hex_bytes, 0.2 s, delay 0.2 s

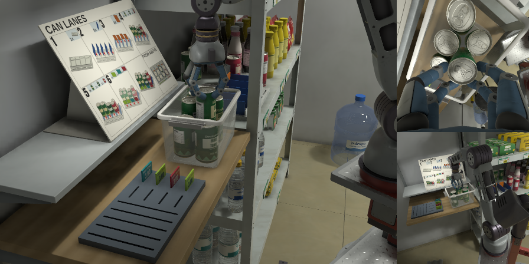R 20 412 1098, 0 100 0, 97 0 26, 48, tips 20 -32 146, 18 32 146, -18 15 144, -18 -15 144. Base. Camera 600, 0 44 90, 100 1 0

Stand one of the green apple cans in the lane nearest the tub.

7FF80660D800800800BD1800800800800800800800800800800800800800800800
